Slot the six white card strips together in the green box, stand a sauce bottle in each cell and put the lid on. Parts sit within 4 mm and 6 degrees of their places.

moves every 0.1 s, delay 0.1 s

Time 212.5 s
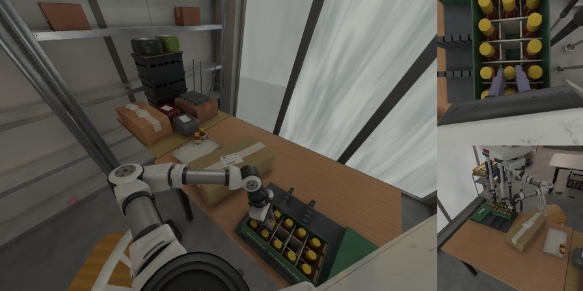C541 R553645299542586472446499416024e438591308 E479541

R500501500500500500510
hold
hold
hold
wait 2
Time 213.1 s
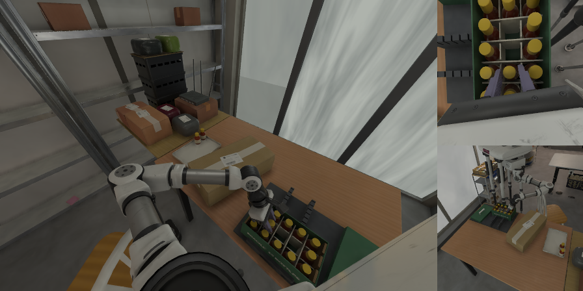C541 R553646299542586472446499416034e438591308 E479541

R499497501
R493485505e492498494
R486473510500499500500e485490489
R482468520500492500503
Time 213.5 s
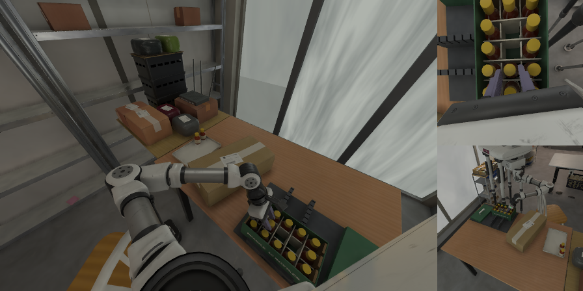C541 R551642300542586473446499416034e437590308 E479541

R482471529500484500500
R481479536500480500500
R478486540500480500500
R476491543500480500500
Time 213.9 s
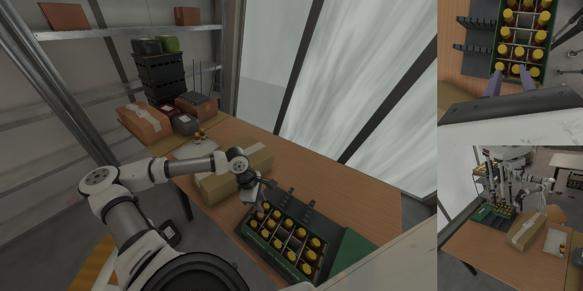C541 R543631313547586483466500406037e429584300 E479541

R476493544500479500500
R476496544500479500500
R476497544501480500500
R475497544501480500500
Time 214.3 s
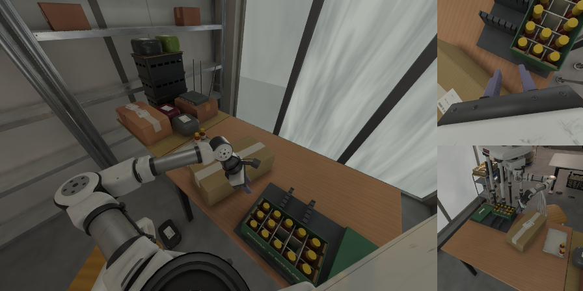C541 R533628331550586497495499400037e423582293 E479541

R475497544500480500500
R475498544500479500500
R475499544501479500500
R474500544501479500500
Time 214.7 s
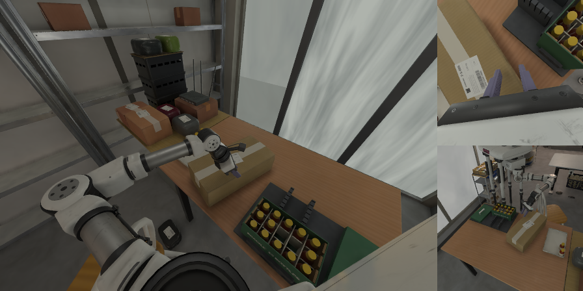C541 R522627349549586512524499403037e421579289 E479541

R474500544500480500500
R474500544500480500500
R474500544500480501500
R473500544501479501500
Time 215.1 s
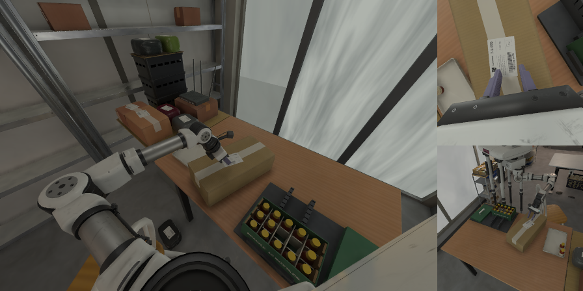C541 R511627367544586525551499414037e421577289 E479541

R473500544501479500500
R473500543501480500500
R473500543500480500500
R474500543500479500500
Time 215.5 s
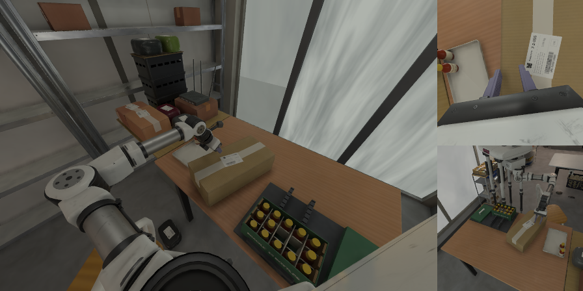C541 R500627385534586537574500432037e423575293 E479541

R473501543501479500500
R473502543501480501500
R472502543501480500500
R473503542500479500500
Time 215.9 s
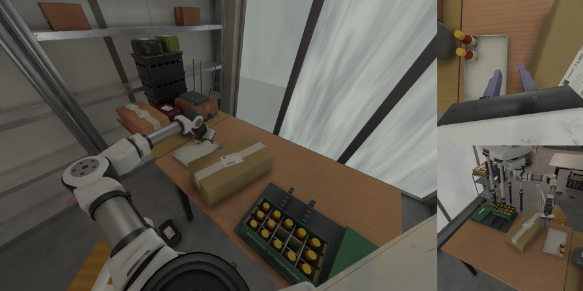C541 R489628403522586545590500457037e428573299 E479541

R472504542500479500500
R473505542500480501500
R473507542501480501500
R474510541501479501500
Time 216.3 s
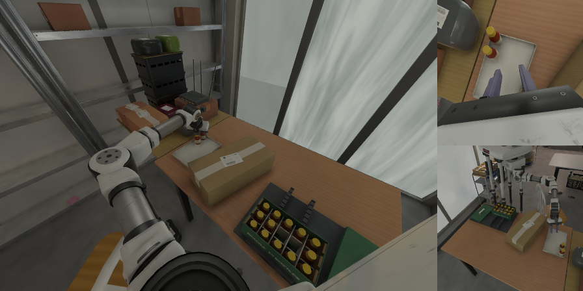C541 R477630421508587550599500484037e436573307 E479541

R475514538501480500500
R480518529500483500500
R487519519500487500500
R494512509501493501500
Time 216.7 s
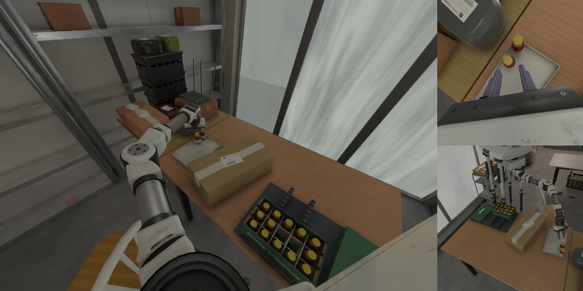C541 R468636434495586550599500511037e448577317 E479541

hold
hold
R500500500500500500500
hold
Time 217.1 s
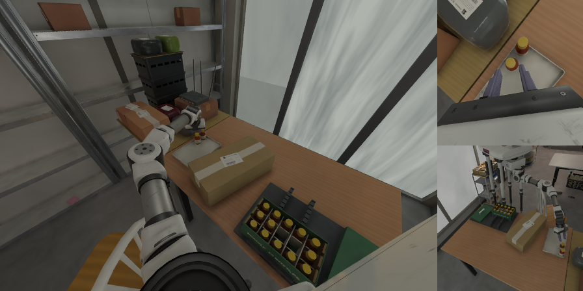C541 R467638436492586551599500515037e451578319 E479541

hold
hold
R500506503
R500512507
R500515509
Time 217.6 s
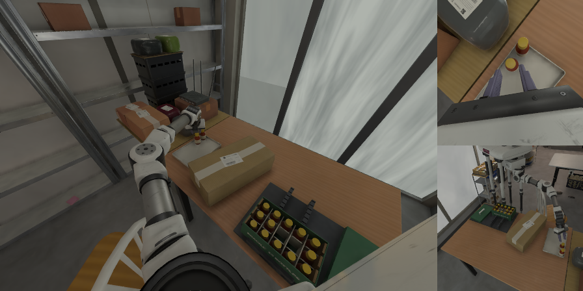C541 R467639437492586550599500515037e452579319 E479541

R499514509
R498516510
R499517511500500500484
R500513508
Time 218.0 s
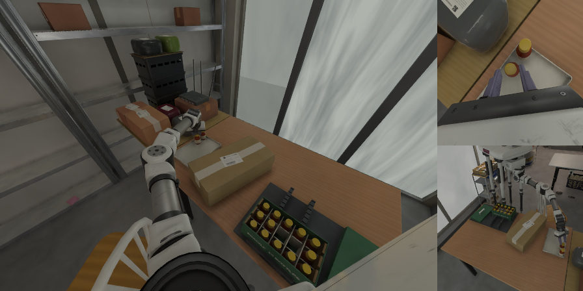C541 R466646441492586550599500515037e457583322 E479541

hold
R499500500
hold
hold
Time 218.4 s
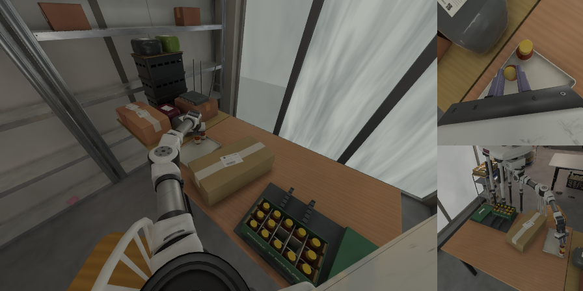C541 R466648442492586550599500515024e461586324 E479541

hold
R500479500500500500496
R501457499500501500500
R504443494500508500500
R511445486500516500500
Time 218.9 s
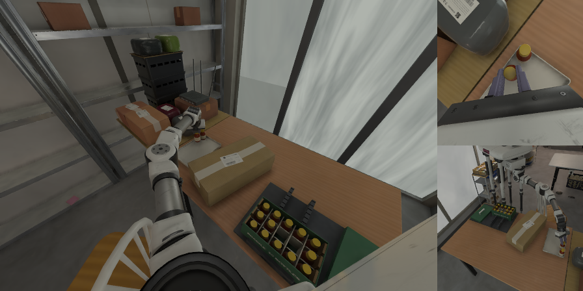C541 R466640442492586550599500515024e460581323 E479541

R517453476500520500500
R524461466500521499500
R529470458499521499500
R531477454499521500500
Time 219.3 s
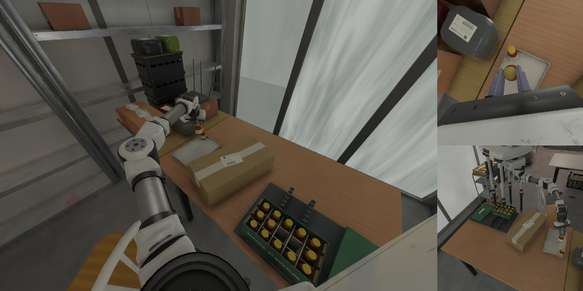C541 R473620433505586551599500490024e447571316 E479541

R533484451500521500500
R533488450500521499500e474499477
R534491449499521499500e478503479
R534494449499521500500
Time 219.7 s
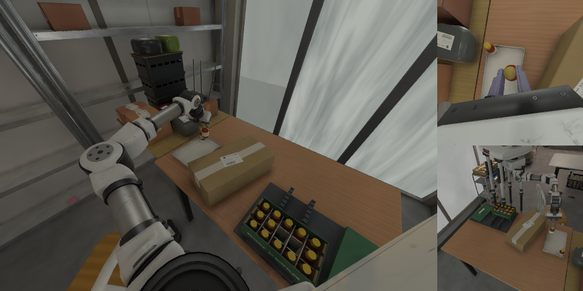C541 R486612414519586548592501461024e434568305 E479541

R534497449499521500500
R534498448499521499500
R534499448499521499500
R534499448500522499500
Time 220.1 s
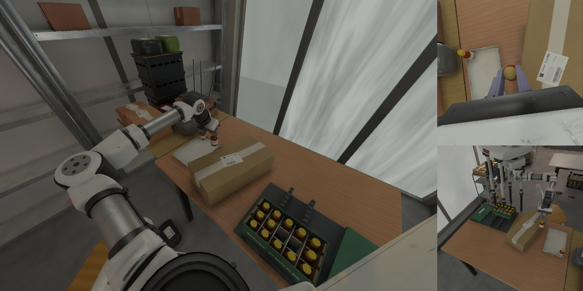C541 R499610393532586539577500436024e427569298 E479541

R534500448500522500500
R533500448499521500500
R533500447499521499500
R533501447499521499500
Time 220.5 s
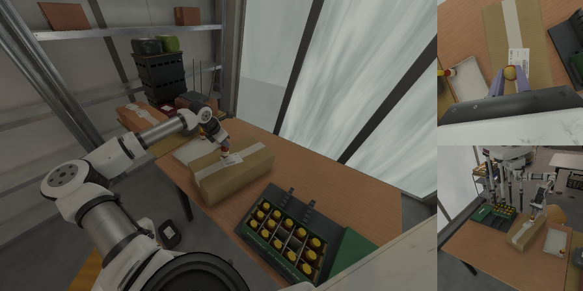C541 R513610372542586528555500416024e424571293 E479541

R533500448500521500500
R533500448499521500500
R532500448499521499500
R532501448499521499500
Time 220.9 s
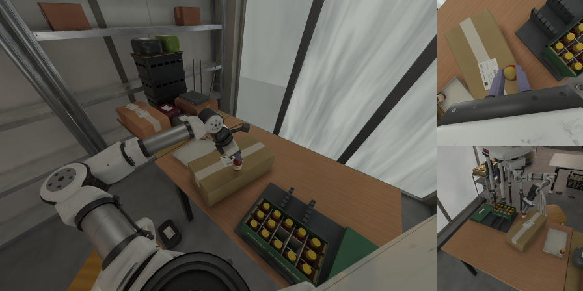C541 R526610350548586514528500404024e423573293 E479541

R531501448500521500500
R531501447500521500500
R531502447499521500500
R531503448499521499500
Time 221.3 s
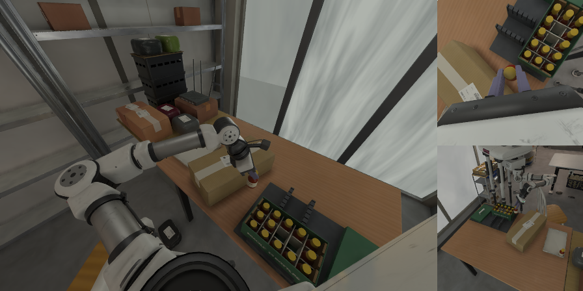C541 R539611328551586499498500400024e426574297 E479541

R530504449500521499500
R529506449500520500500
R529509450500520500500e530506528
R527513453499520500500
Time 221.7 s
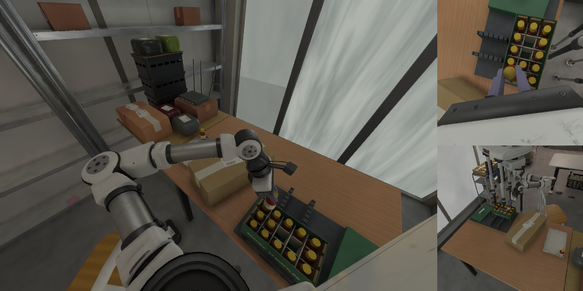C541 R552612307548586484469500405024e435575307 E479541

R520516464499516500500
R512516477500512500500
R505510489500506499500
hold
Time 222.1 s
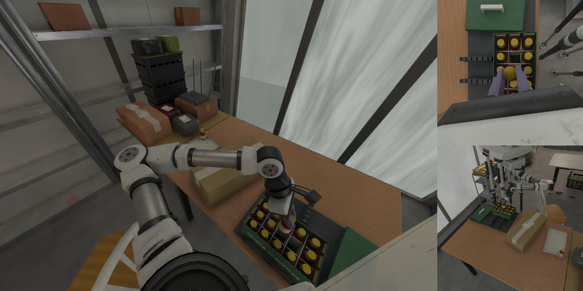C541 R561619292543586473448499415024e446579316 E479541

R500500500
hold
hold
R500504500
R501508500
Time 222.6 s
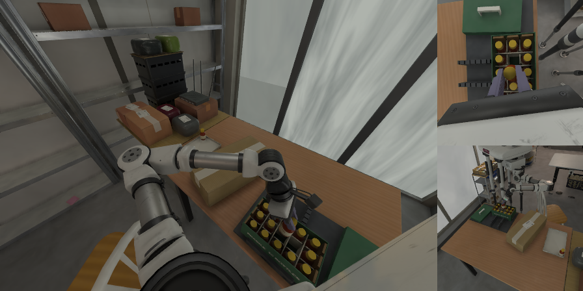C541 R561620291543586472446499416024e447580316 E479541

R501511500
R500514500
R500521500
R500527500
